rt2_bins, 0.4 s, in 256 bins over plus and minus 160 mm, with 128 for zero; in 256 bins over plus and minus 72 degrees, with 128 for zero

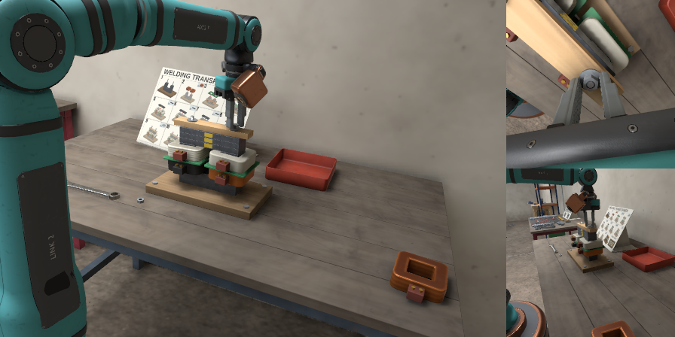R 616 4 225, 0 0 -100, 93 -36 0, 24. Camera -224 -523 520, 81 44 -39, 51 -86 8

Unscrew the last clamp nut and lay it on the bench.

0 128 128 129 128 128 111 226
